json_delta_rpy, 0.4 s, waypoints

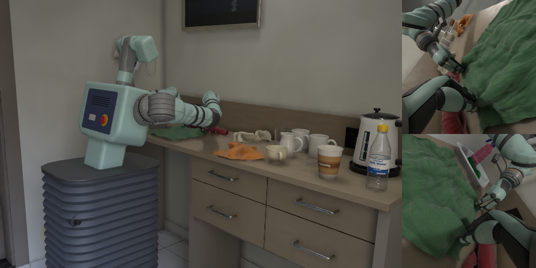R 643 83 869, 20 -2 -98, 11 99 0, 0, tips 16 36 106, 17 47 106, 6 43 108. L 649 216 869, 20 2 -98, -9 100 0, 0, tips 13 -35 106, 23 -40 105, 2 -41 107. Base. Camera -797 -1386 1259, 68 70 -20, 72 -70 2

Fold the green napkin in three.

{"right": {"position": {"x": -13.6, "y": 0.2, "z": 29.9}, "rotation": {"roll": -0.5, "pitch": -4.4, "yaw": 0.0}, "thumb": {"thumb_x": -1.7, "thumb_y": 21.0, "thumb_z": -7.8}, "index": {"index_x": -0.5, "index_y": -13.6, "index_z": -5.5}, "middle": {"middle_x": -1.5, "middle_y": -10.9, "middle_z": -5.7}}, "left": {"position": {"x": -14.0, "y": 1.8, "z": 29.8}, "rotation": {"roll": 0.2, "pitch": -4.3, "yaw": 0.0}, "thumb": {"thumb_x": 2.0, "thumb_y": -21.1, "thumb_z": -8.0}, "index": {"index_x": -6.7, "index_y": 10.7, "index_z": -4.7}, "middle": {"middle_x": 1.5, "middle_y": 7.8, "middle_z": -4.0}}, "base": {"forward": -0.2, "left": 0.1, "turn_left": 0.0}}
